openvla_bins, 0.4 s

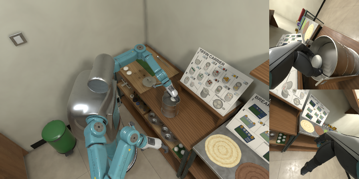R 101 313 906, 9 65 75, 100 -3 -9, 96, tips 15 -12 123, 21 106 124, 4 106 125. L 299 66 1312, 33 50 80, -56 -58 59, 30, tips 15 -15 124, 15 -76 125, 6 -44 68. Base. Camera 1947, -9 -65 -75

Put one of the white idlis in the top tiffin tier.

128 128 128 128 128 128 255 128 128 128 128 128 128 128 128 128 129 136 137 129 127 129 39 128 128 128 128 128 128 128 128 128 128 128 128
